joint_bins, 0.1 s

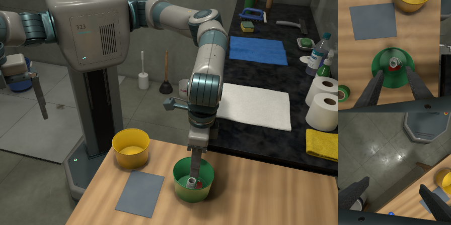R joints 127 50 -107 99 -65 98 -133, 570 -326 259, 0 0 -100, 0 100 0, 128. L joints 103 8 -107 48 -70 88 -89, 780 91 111, -1 0 -100, -80 59 1, 56. Torso joints 654. Camera 1232 -226 742, -69 35 -63, 43 90 2

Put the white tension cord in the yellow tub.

128 128 128 128 128 128 128 255 128 128 128 128 128 128 128 111 128
